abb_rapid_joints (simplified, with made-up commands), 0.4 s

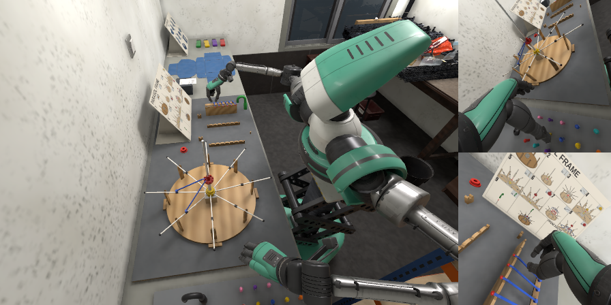R joints 141 108 -123 87 94 -58 -22, 445 -613 100, 4 3 -100, 100 1 4, 3, tips 15 34 124, 16 60 125, 6 44 74, -10 40 66, -21 39 60. L joints 67 113 -53 124 129 -59 -49, 379 349 177, 0 1 -100, -57 82 0, 96, tips 15 12 123, 21 -106 124, 4 -106 125, -12 -107 122, -28 -104 102. Torso joints 174. Base. Camera 494 516 826, -8 -68 -73, -99 14 -2
T_ROB_R: MoveAbsJ [141.5,108.1,-122.5,87.2,93.8,-57.8,-22.0], v10, fine, tool0;
T_ROB_R: g_MoveTo 3.4;
T_ROB_R: Set_thumb [15.0,33.6,124.5];
T_ROB_R: Set_index [15.9,60.4,125.4];
T_ROB_R: Set_middle [6.2,43.6,74.5];
T_ROB_R: Set_ring [-9.7,40.2,66.3];
T_ROB_R: Set_little [-21.3,39.2,59.8];
T_ROB_L: MoveAbsJ [66.8,112.7,-53.2,124.0,129.3,-58.6,-48.9], v10, fine, tool0;
T_ROB_L: g_MoveTo 96.0;
T_ROB_L: Set_thumb [15.1,12.0,123.1];
T_ROB_L: Set_index [21.1,-105.7,124.2];
T_ROB_L: Set_middle [4.0,-106.2,125.3];
T_ROB_L: Set_ring [-12.5,-106.9,121.6];
T_ROB_L: Set_little [-28.1,-104.4,102.2];
Set_torso [174.3];
Set_base [0.0,0.0,0.0];

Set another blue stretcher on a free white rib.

T_ROB_R: MoveAbsJ [140.6,106.9,-125.9,81.1,96.6,-52.9,-27.8], v150, fine, tool0;
T_ROB_R: g_MoveTo 3.1;
T_ROB_R: Set_thumb [14.9,33.7,124.5];
T_ROB_R: Set_index [15.2,60.4,126.0];
T_ROB_R: Set_middle [6.1,43.8,75.0];
T_ROB_R: Set_ring [-9.8,39.5,66.1];
T_ROB_R: Set_little [-21.0,38.5,59.4];
T_ROB_L: MoveAbsJ [66.8,112.7,-53.3,124.0,129.3,-58.6,-48.9], v10, fine, tool0;
